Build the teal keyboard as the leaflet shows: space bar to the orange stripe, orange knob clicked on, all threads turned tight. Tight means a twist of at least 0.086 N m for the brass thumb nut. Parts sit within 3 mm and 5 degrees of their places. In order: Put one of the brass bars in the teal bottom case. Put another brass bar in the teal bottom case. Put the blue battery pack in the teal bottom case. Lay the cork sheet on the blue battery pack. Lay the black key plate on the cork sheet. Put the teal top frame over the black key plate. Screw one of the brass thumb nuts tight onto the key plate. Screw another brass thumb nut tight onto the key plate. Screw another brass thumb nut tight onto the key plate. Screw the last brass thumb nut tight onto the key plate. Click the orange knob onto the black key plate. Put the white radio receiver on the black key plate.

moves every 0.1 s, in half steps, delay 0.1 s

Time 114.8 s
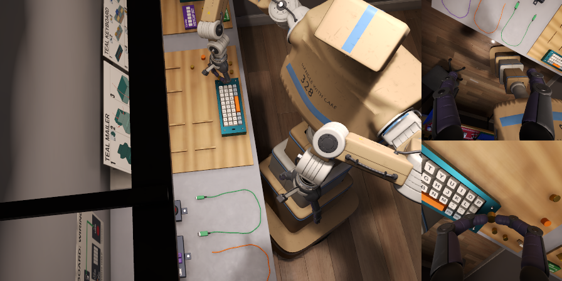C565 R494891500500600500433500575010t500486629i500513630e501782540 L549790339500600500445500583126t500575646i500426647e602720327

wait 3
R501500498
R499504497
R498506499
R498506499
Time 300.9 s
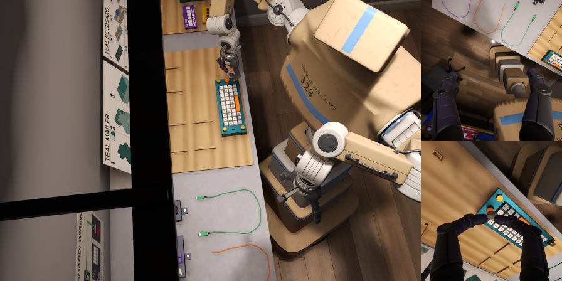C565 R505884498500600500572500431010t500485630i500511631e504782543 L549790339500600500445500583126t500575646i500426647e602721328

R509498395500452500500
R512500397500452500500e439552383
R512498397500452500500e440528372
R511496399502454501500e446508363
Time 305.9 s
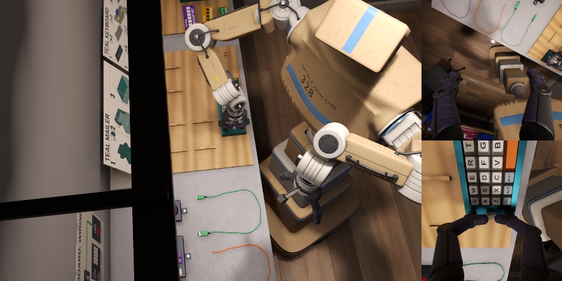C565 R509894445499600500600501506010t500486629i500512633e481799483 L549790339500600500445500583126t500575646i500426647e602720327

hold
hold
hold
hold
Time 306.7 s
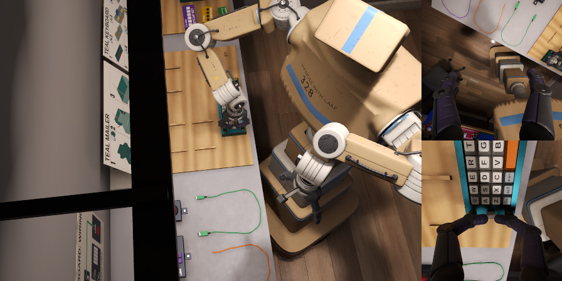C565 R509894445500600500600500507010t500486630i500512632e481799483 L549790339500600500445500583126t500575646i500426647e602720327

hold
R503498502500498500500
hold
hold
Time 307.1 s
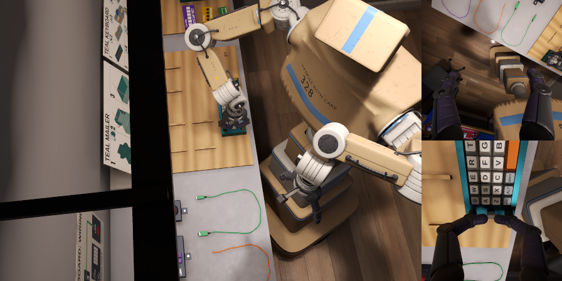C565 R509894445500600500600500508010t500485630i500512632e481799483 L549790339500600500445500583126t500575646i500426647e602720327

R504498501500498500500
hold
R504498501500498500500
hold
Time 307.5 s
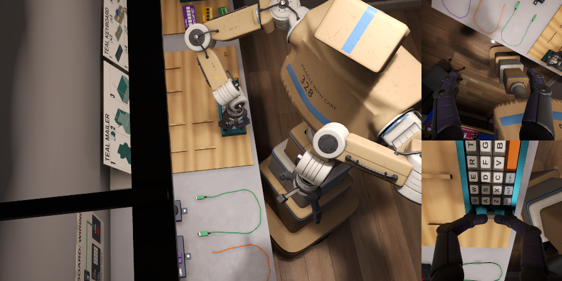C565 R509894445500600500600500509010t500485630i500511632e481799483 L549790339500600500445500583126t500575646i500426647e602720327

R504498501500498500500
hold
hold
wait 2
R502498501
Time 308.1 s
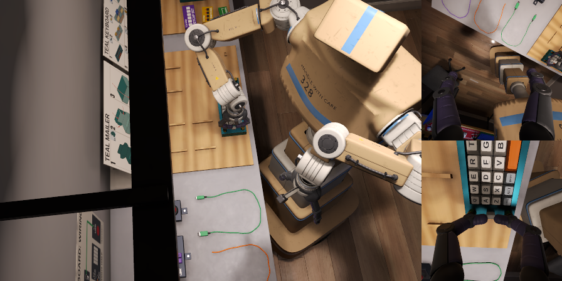C565 R509894445499600500599501510010t500485630i500511632e481799482 L549790339500600500445500583126t500575646i500426647e602720327

hold
R502500501
hold
R502502501
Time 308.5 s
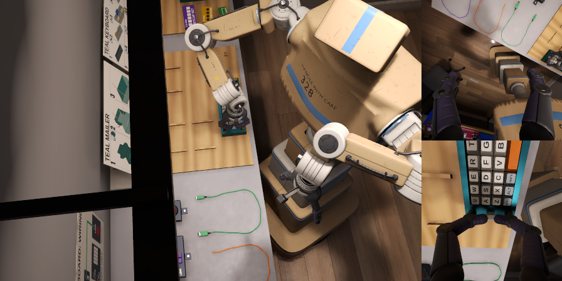C565 R509894445500600500599500510010t500485630i500511632e481799483 L549790339500600500445500583126t500575646i500426647e602720327

R502502501
R502502501
hold
R503500499
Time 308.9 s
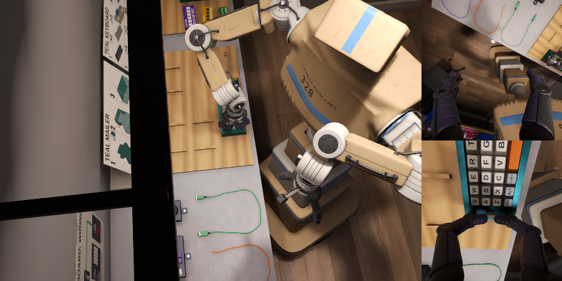C565 R509895445500600500599500510010t500485630i500511632e482799483 L549790339500600500445500583126t500575646i500426647e602720327

hold
hold
R502496501
Rt500505498i500491495
Rt500499500i500499500
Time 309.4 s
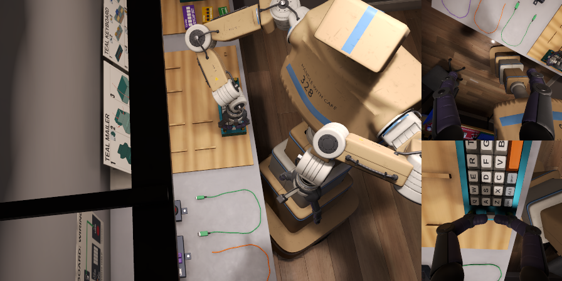C565 R509895445500600500599500510010t500485630i500511631e482800483 L549790339500600500445500583126t500575646i500426647e602720327

Rt500498500i500502500
Rt500496500i500505500
Rt500494500i500509500
Rt500498500i500507500
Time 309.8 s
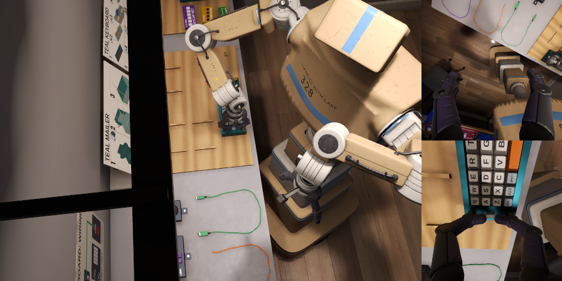C565 R509895445500600500599500510015t500482631i500513631e482799483 L549790339500600500445500583126t500575646i500426647e602720327

Ri500504499
hold
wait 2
R502496501
R502494501
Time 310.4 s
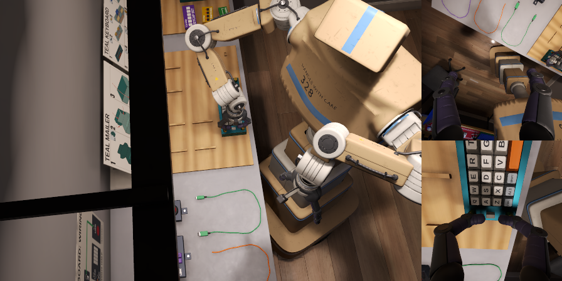C565 R509895445500600500599500510021t500481630i500519631e482799483 L549790339500600500445500583126t500575646i500426647e602720327

R502490501
R503486499
R503478499
R503468499
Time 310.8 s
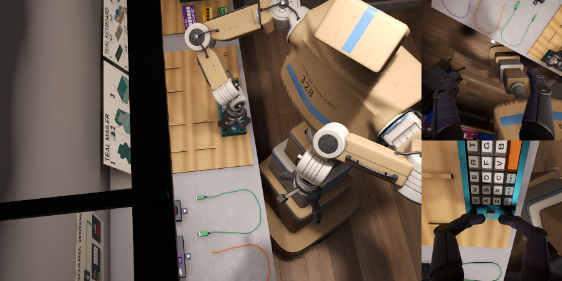C565 R509893445500600500599500510021t500481630i500519631e481799483 L549790339500600500445500583126t500575646i500426647e602720327

R502454501
R501434498e485448490
R501424498e483422479
R502422501e488416479
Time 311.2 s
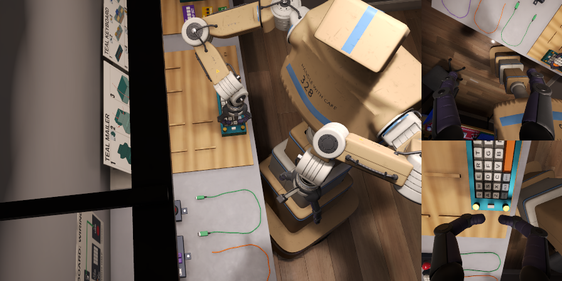C565 R509882445499600499599501510021t500481630i500519631e479792482 L549790339500600500445500583126t500575646i500426647e602720327

R502430501e492424487
R503444499e495436489
R503464499e498458492
R502482501e499480497
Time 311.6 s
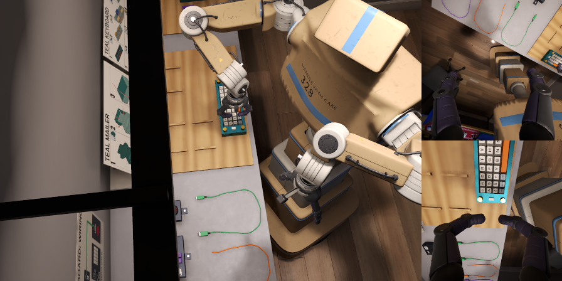C565 R509869445499600499599501510021t500481630i500519631e477776479 L549790339500600500445500583126t500575646i500426647e602720327

Re500494500
hold
hold
hold
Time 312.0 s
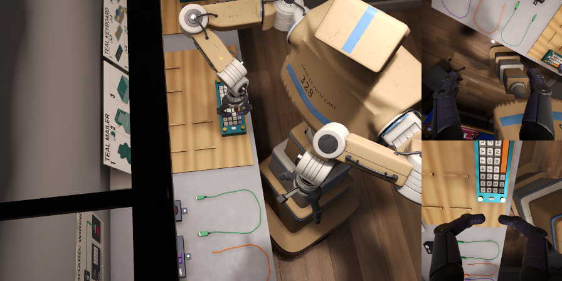C565 R509868445500600500599500510021t500481630i500519631e477773479 L549790339500600500445500583126t500575646i500426647e602720327

hold
hold
hold
hold
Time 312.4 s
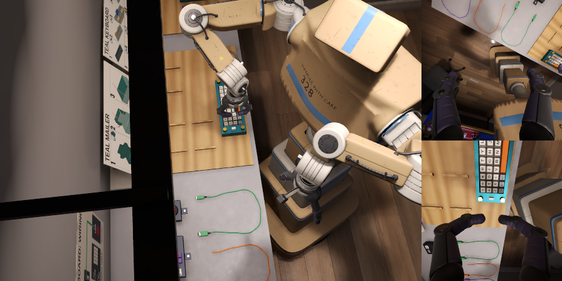C565 R509868445500600500599500510021t500481630i500519631e477773479 L549790339500600500445500583126t500575646i500426647e602720327

hold
hold
hold
hold
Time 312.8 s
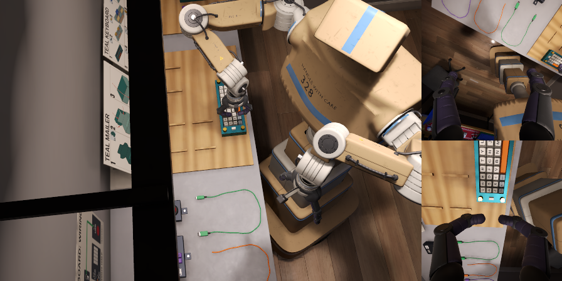C565 R509868445500600500599500510021t500481630i500519631e477773479 L549790339500600500445500583126t500575646i500426647e602720327

done
